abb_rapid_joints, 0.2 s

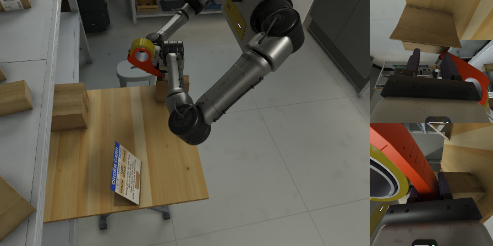R joints 6 40 -43 101 136 -38 150, 382 -102 243, 22 98 -3, 21 -8 -97, 30. L joints 55 27 -89 125 57 -76 -8, 311 -5 286, -5 -31 -95, 97 -23 3, 48. Torso joints 234. Base. Camera 485 826 1079, -18 -57 -80, -98 21 7
T_ROB_R: MoveAbsJ [6.1,40.2,-42.7,101.0,136.1,-38.3,149.9], vmax, fine, tool0;
T_ROB_R: g_MoveTo 29.9;
T_ROB_L: MoveAbsJ [55.5,26.8,-89.1,124.5,57.0,-76.4,-7.8], vmax, fine, tool0;
T_ROB_L: g_MoveTo 47.8;
Set_torso [234.4];
Set_base [0.0,0.0,0.0];

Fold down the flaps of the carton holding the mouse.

T_ROB_R: MoveAbsJ [6.0,40.2,-42.7,101.0,135.8,-38.2,149.5], vmax, fine, tool0;
T_ROB_R: g_MoveTo 0.0;
T_ROB_L: MoveAbsJ [52.7,32.2,-86.6,125.4,59.7,-66.9,-14.0], vmax, fine, tool0;
T_ROB_L: g_MoveTo 7.8;
